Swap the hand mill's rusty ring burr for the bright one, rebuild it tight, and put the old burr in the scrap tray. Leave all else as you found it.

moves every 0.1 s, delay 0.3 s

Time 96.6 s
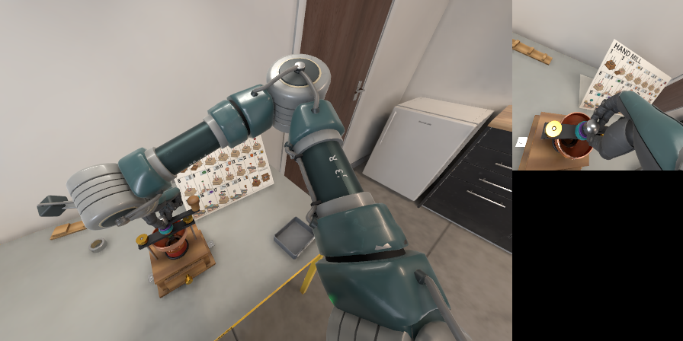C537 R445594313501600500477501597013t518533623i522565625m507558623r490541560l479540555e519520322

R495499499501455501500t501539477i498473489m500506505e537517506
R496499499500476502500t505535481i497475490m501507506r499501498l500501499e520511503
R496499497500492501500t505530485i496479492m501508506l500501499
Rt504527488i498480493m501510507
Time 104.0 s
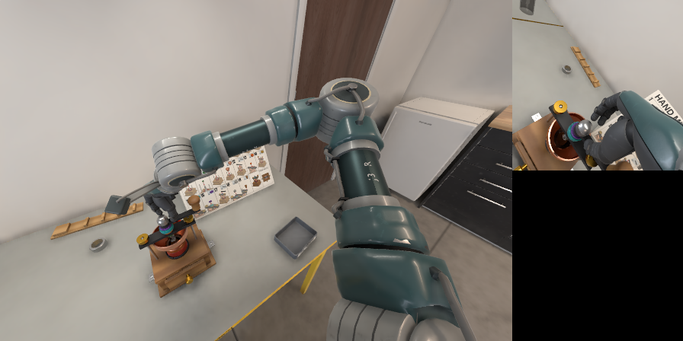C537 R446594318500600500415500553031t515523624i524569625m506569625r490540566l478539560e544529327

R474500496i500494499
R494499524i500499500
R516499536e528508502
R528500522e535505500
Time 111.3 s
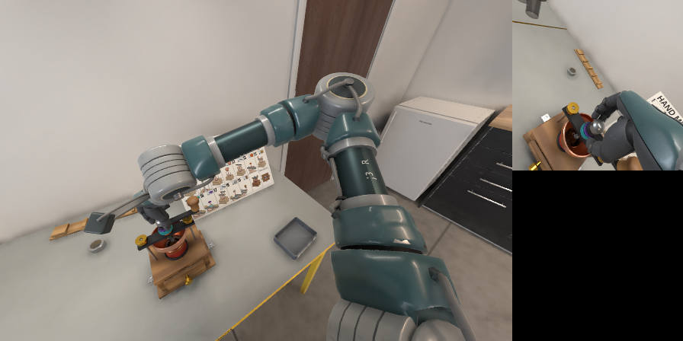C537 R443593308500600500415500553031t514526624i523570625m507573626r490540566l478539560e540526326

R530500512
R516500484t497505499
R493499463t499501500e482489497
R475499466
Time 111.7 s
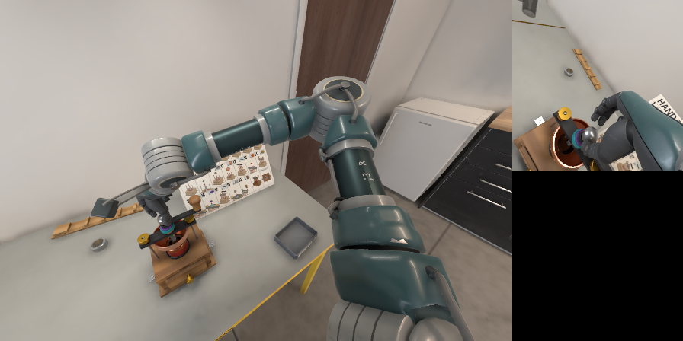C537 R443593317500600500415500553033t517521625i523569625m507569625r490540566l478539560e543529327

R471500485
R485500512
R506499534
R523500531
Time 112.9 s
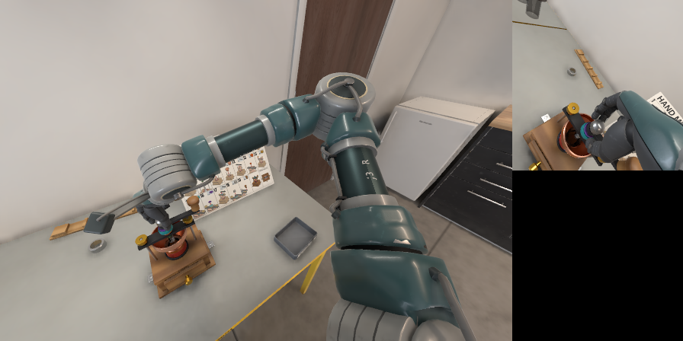C537 R444592310500600501415499553033t515525624i524572626m506573626r490540566l478539560e540527326

hold
Rm500501500
hold
hold
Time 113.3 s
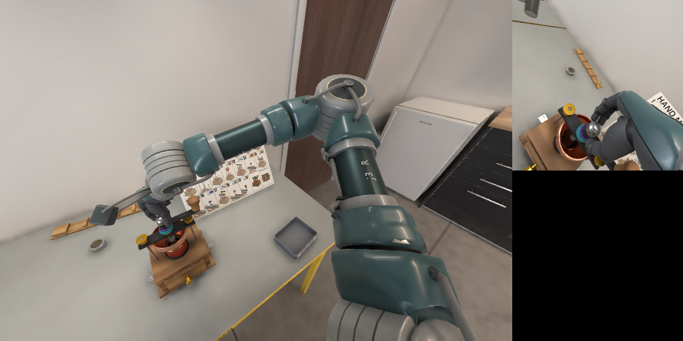C537 R443593313500600500415500553029t515525625i523569625m507568625r490540566l478539560e542528326

Rt500506500i500496500m500495500
Rm500495500
Rt500506500i500496500m500495500
Rt500502500i500496500m500495500
Ri500501500m500499500
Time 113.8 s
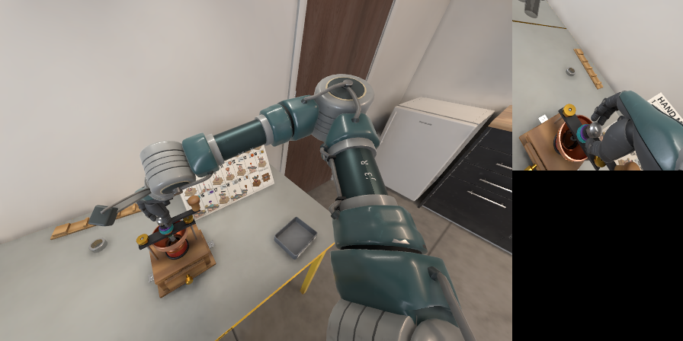C537 R443593313500600500415500553027t515526625i523568625m507568625r490540566l478539560e542528326

Rt501508498i500498500m500497499r500500499l501500499
Rt502516495i499495498m499495497r500500497l501500497
Rt502519494i499492498m499493497
R499499499t501517495m499493497r500500497l501500497
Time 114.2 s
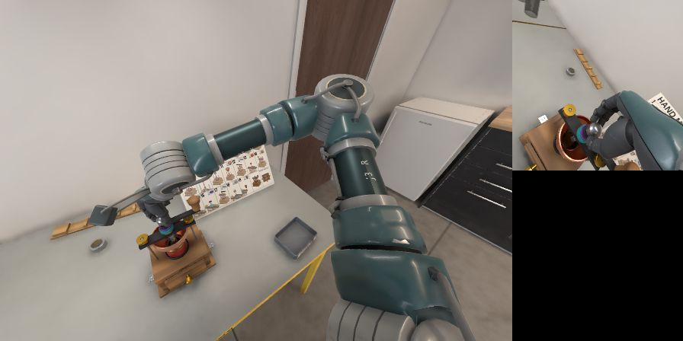C537 R443593313500600500415500553021t515529625i524565625m507564626r490540566l478539560e542528326

R499497499t501517495i499491498m500492497r500500497l501501497
R499496499500508500500
R499497499500522500500r500500497l500500498
R499498498500532500500r500501497l500500498
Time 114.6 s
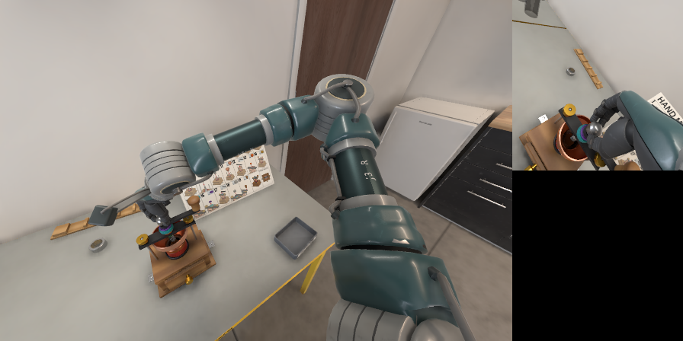C537 R443593313500600500415500553018t515531624i524564625m506563625r490540563l479539557e542528326

R499499498500537500500e468484492
R499499498500526500500
R500499498500504500500r500501498l500501498
R501499499500479500500
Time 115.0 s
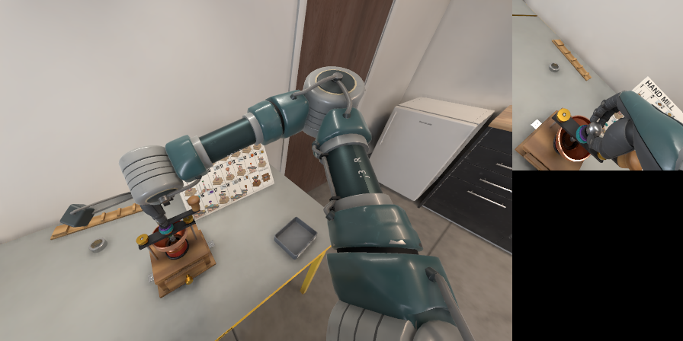C537 R443592313500600500431500572017t515531624i524564626m506563625r490540559l479539554e536525325

R501499500500459500500
R500500499501450499500r499501499l500501499e539515506
R500499499501451500500
R499498498500455500500
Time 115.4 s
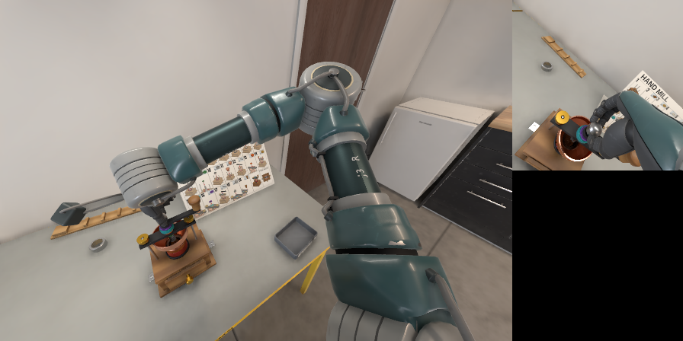C537 R444592313500600500433501574017t514531624i524564626m506563625r490541557l479540551e534523325

R502492498500468500500
R506481497500487501500e515500498
R517471493500504501500e519487491
R529466489500514500500e529483487
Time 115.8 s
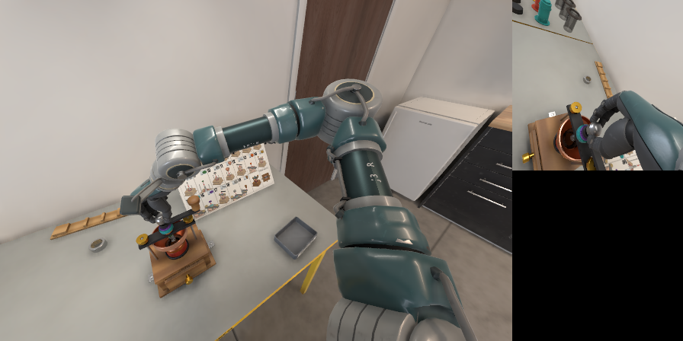C537 R443591313501600500402501518017t514531624i524564626m506563625r490542556l478541551e546530327

R539466487500519500500e536484484
R542467486499521500500e537486482
R541479489499522500500
R539497492500522499500
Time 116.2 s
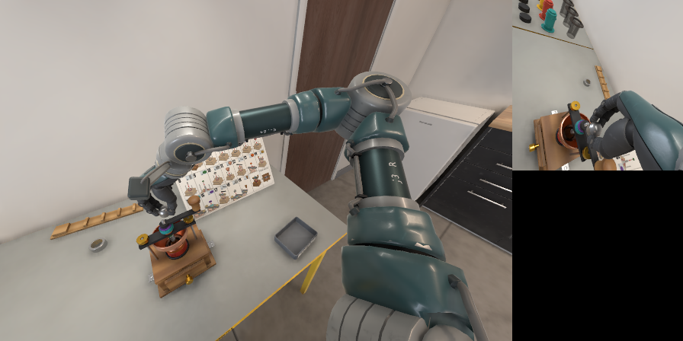C537 R452580310500600500403500524017t514531624i524564626m506563625r490542556l478541551e554526324

R532520498500520499500
R523539503500516499500
R514551507500512499500e506519507
R510554508500510500500e501520508
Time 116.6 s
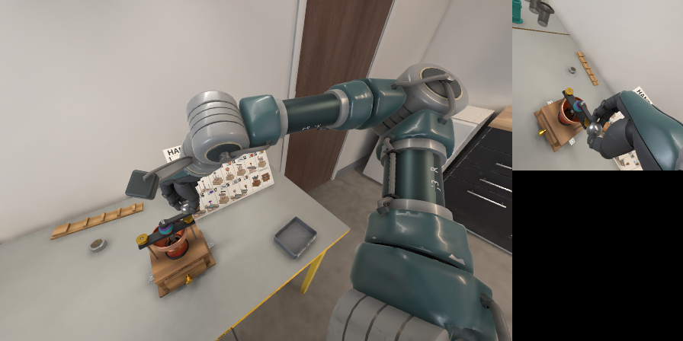C537 R466573307500600500413500549017t514531624i524564626m506563625r490542556l478541551e568523318

R509554508500510500500
R509554507500509500500
R509554507500509500500
R509554508501509500500t503517495i498491497r500501500
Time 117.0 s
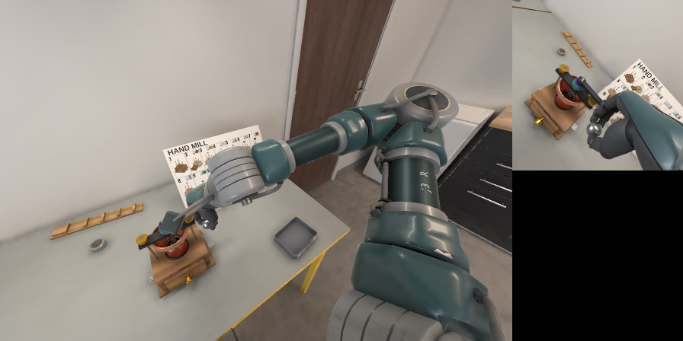C537 R474594310500600500425500566017t514531624i524564626m506563625r490542556l478541551e571530319

R509553508501509500500
R508553508501509500500
R508550508500508500500e498539505
R507546507500508500500e499536504
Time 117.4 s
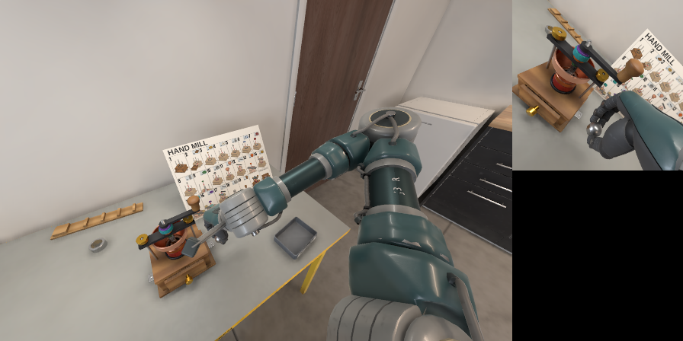C537 R478617313500600500434500575017t515531624i523564625m506563625r490542556l478541551e568541324

R506537505501506500500
R503528502501504500500
R501520501
R501516500e500513499
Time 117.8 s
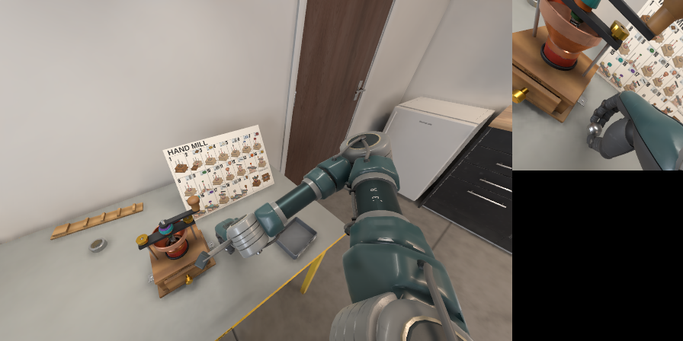C537 R481636316500600499443501582017t515531624i523564625m506563625r490543556l478541551e567555327

R501510499e502511498
hold
hold
R500503499
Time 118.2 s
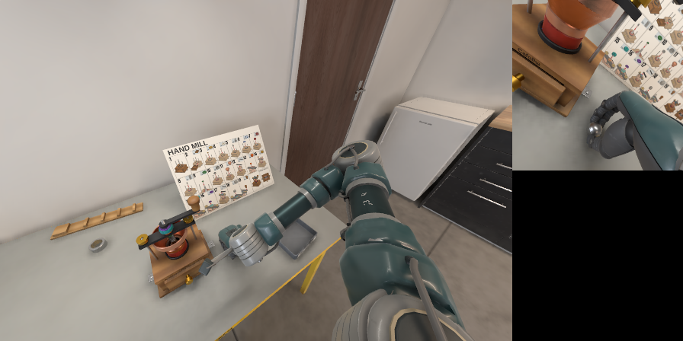C537 R482645317500600500445500584017t515531624i523564625m506563625r490543556l478541551e565562328

hold
Rt501512497i499493498m500495499
Rt500503499i500498499m500499499
Rt500499500i500501500m500501500
Rt500498500i500501500
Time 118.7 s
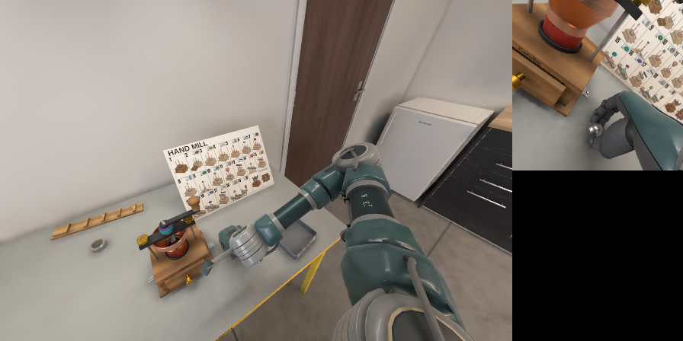C537 R482645317500600500445500584017t515531624i523564625m506563625r490543556l478541551e565563328

R500502499t500498500i500502500m500501500
Rt500497500i500502500m500502500
Rt500491501i500506500m500506500r500499502l500499501
Rt500489501i500509500m500508500l500499503
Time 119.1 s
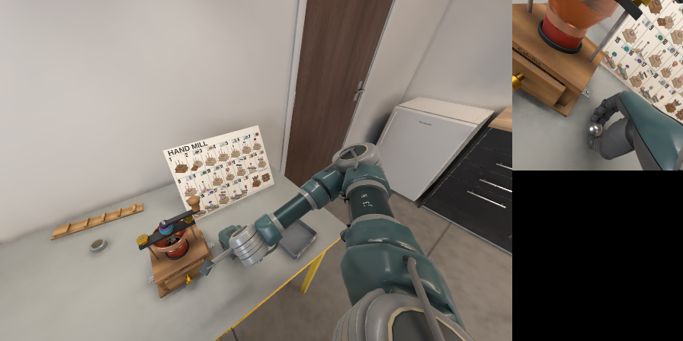C537 R482645317500600500445500584020t515530624i524566626m506565625r490543556l478541551e565563328

Rt500487501i500509500m500506500r500498506l501498506
R501502498t500487501m500502500r500499504
Rt500488500i500499500
Rt500490500i500496500r500500502l500500503
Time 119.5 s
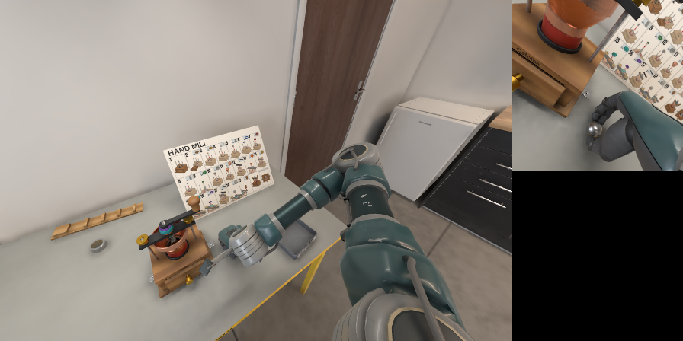C537 R482645318500600500445500584030t515527624i524573625m506572625r490542558l478540553e565563327

Rt500491500r500500502l500500502
Rt500506500i500498500m500497500r500499503
R501498497t500516498i500496499m500494498r500500499l501501499
R501486497t501522497i499493499m500492498r500500497l501501497
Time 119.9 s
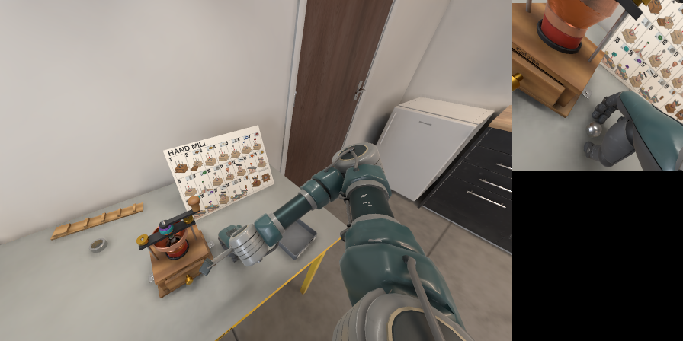C537 R482645318500600500445500584041t515518624i524574625m506573625r490541563l478539558e565563327

R500470499i499494499m500494498
R499455499t500491502i500502501m500505502r500500502l500500502
R499447498t499485503r500501503l500499503
R499443498r500501503
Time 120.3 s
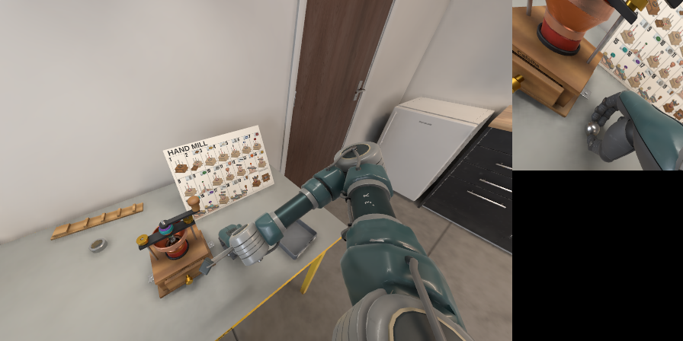C537 R482642317500600500445500584018t516534622i523569625m506566624r490541562l479540556e566562327

R500442498r500500502l500500501e514472491
R500443499e512472490
R499443498e510474490
R499442498r500499501e509477490
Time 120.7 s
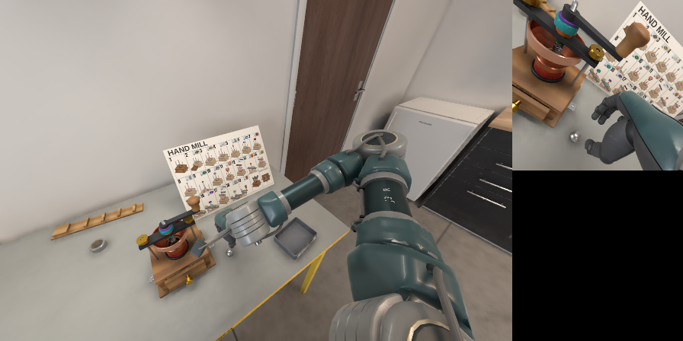C537 R482621317500600500445500584035t515522624i523572626m506572626r490541565l479539559e571553325

R498442498e506477491
R493444498
R484449498
R468459498
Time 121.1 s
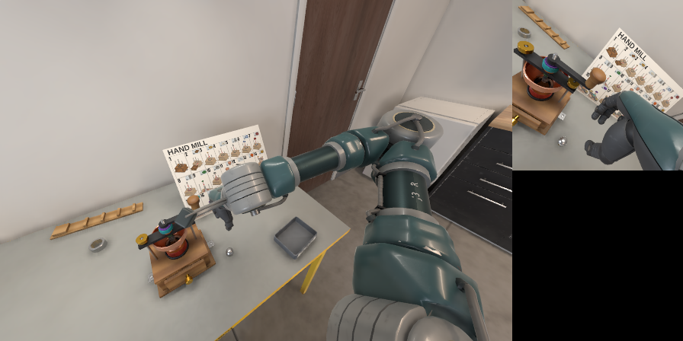C537 R482597317500600500445500584036t515521624i523572626m506572626r490540566l478539559e574542321

R455471497500501500500
R446485496e446475508
R446496496e445481506
R451506497e451490505
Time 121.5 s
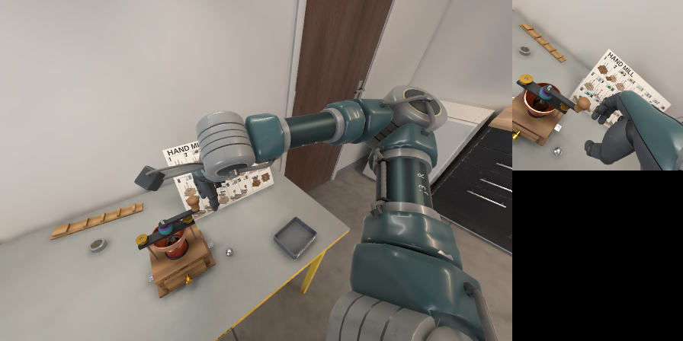C537 R473578317500600500445500583036t515521624i523572626m506572626r490540566l478539559e568531321

R461515498
R477528498
R491535498
R499535499
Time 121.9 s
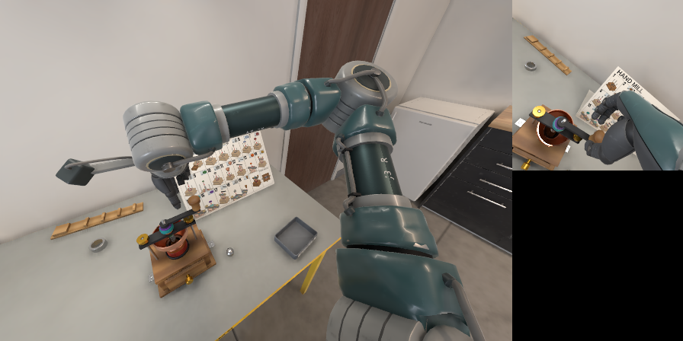C537 R453577316501600500446501584036t515521624i523572626m506572626r490540566l478539559e547523324

R500529499
R500524498
R499519498
R500511499
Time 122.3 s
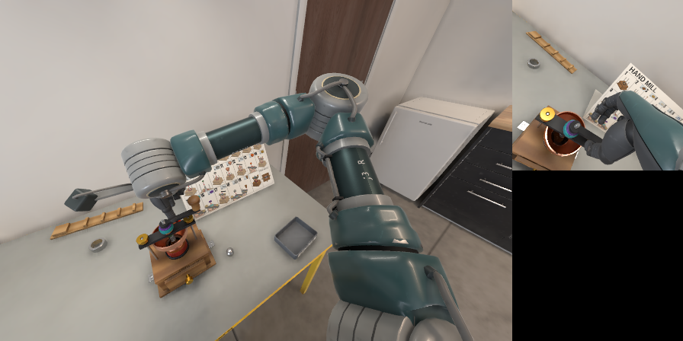C537 R449590316500600500446500584036t515521624i523572626m506572626r490540566l478539559e539527326

R500504499
hold
hold
Rt500504500i500496500m500496500
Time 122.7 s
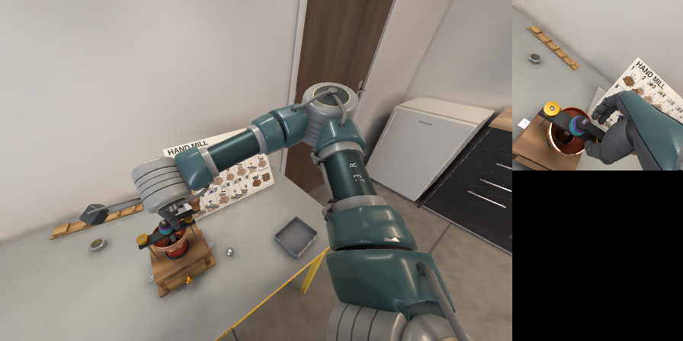C537 R449597316500600500446500584036t515521624i523572626m506572626r490540566l478539559e537531328

Rt500505500i500494500m500494500
Rt500505500i500494500m500494500
Rt500505500i500494500m500494500
Rt500504500i500494500m500494500
Rt500504500i500494500m500494500
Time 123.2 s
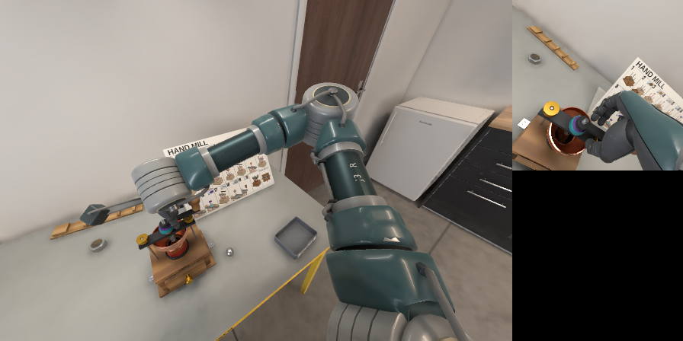C537 R449597316500600500446500584028t515525624i523568626m506568626r490540566l478539559e537531328

Rt500504500i500493500m500494500
Rt500504500i500493500m500494500
Rt500505500i500498499m500499499
Rt500505500i500500499
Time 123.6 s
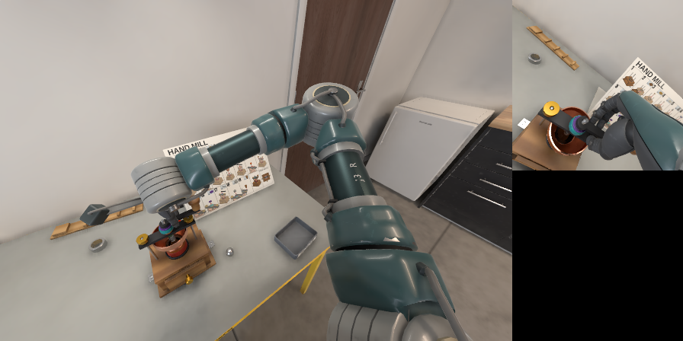C537 R449597316500600500446500584016t515530624i523561626m506561626r490540566l478539559e537531328

Rt500508498i499492498m500493497r500500499
Rt502521492i497483495m499485494r500500497l501500498
Rt504533484i495477491m498479490
Rt505536481i495477489m498479488r500500497l501500497
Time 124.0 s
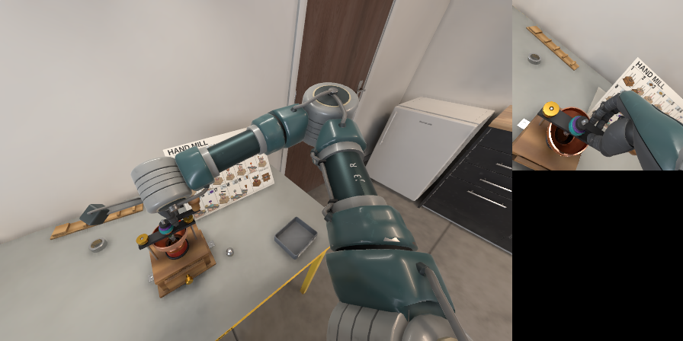C537 R449597316500600500446500584011t515534625i524560626m506560626r490540566l478539559e537531328

R500499497m497480489r500500497
R499495496i493479490r500500497l500500498
R500492497i494478490r500500497l500500498
R500490497r500500497l500501498
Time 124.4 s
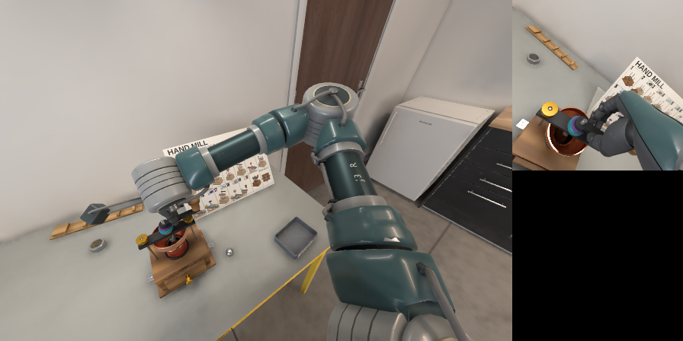C537 R449597317500600500446500584008t516534624i526557626m510557625r490540563l479539557e537531328

R500489497
R500492497r500501497l500501498
R499496498
hold
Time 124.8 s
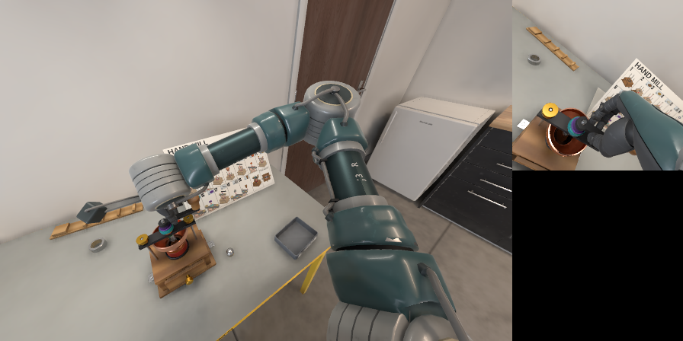C537 R449595316500600500446500584007t516535624i525557626m507557626r490540559l479540554e538531327

Rr500501499l500501498
R500499498
hold
Rt504534483i494478490m498482490r499501500
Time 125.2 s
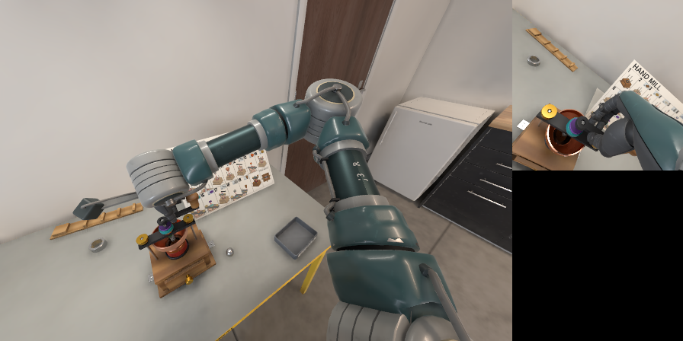C537 R449593316500600500446500584007t516535624i525557626m507557626r490541557l478541552e538530327

Rt502517494i497489496m499491496r500501500
R500498498t500499500i501500500m499500500r500499500
R501492497500501500500t499500500i501500500r500499500e502494498
R504483495500502500500e504488495
R513479490500508500500i499499500
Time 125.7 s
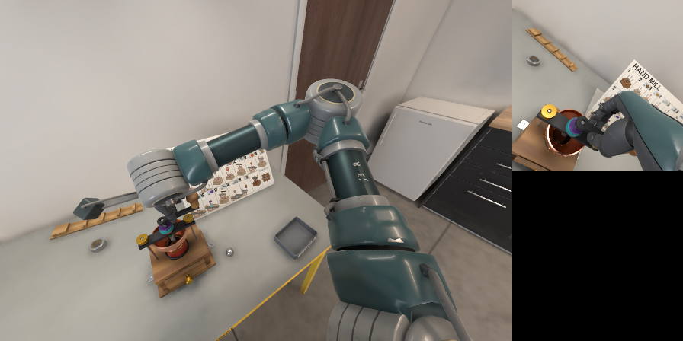C537 R449593316500600500446500584008t516534624i525557626m508557626r490542556l478542551e538530327

R526481483500516500500t500504499i497494498m500496498r500499509l501497509
R531495480500520500500t501509498i497491497m500495498r500499508l501498508
R530513480500519500500t502514496i497490497m499493497r500501503l500499504
R525532484500516499500t502516495i498491497m499494497r500500497l500500498
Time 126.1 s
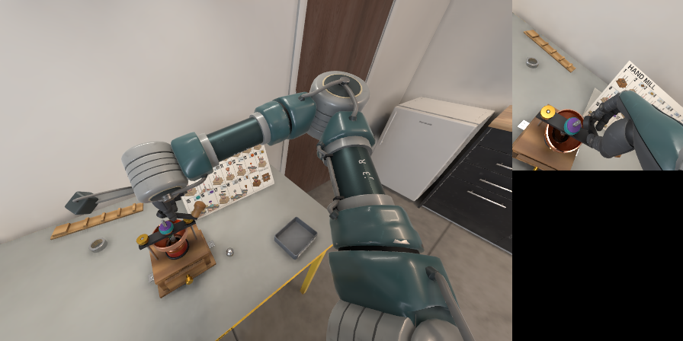C537 R451588315500600500450500586011t515533625i526559627m506558626r490541557l478542551e539526326

R521543487500513499500i497490496r500500497l501500498
R518549488500512499500t503512496i498490496r500500497l501501498
R518549488500511500500t504510497i498490497m500501501r500500497l501501498e481522508
R518549487500511500500t505509498i498491497e479524508
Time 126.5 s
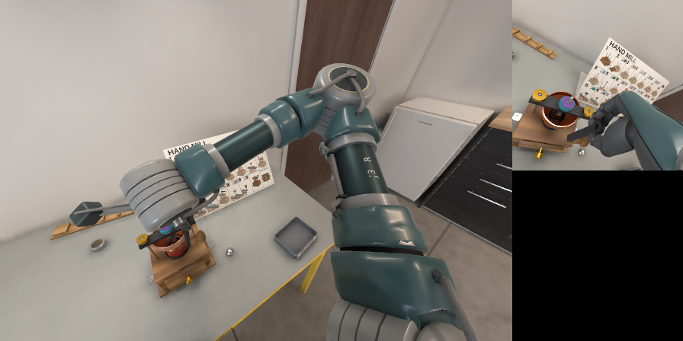C537 R463592308500600500473500596003t514536624i525557627m506551623r490541562l479540557e539524325

R518548487500511500500t505508498r500501498l500500498
R517549488500511500500t504507498m500502501l500500498
R517549488500511500500t504505499i498493498l500501499
R517545489500511500500t504504499m501503501r499501500l500501500
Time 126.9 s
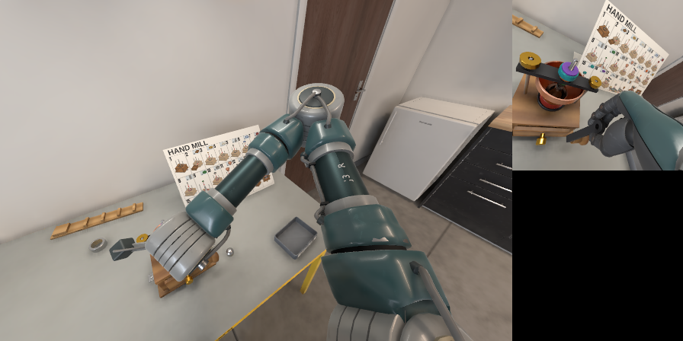C537 R470612303500600500489500599003t513536624i525557626m506550623r490540559l479540554e531533329

R516542490500509500500t503503499i498494498r499501501l500500501
R511533493500507500500t498499501i500505501m501504502r500499505l500499504
R507525495t498499501m500503501
R503518497500502500500
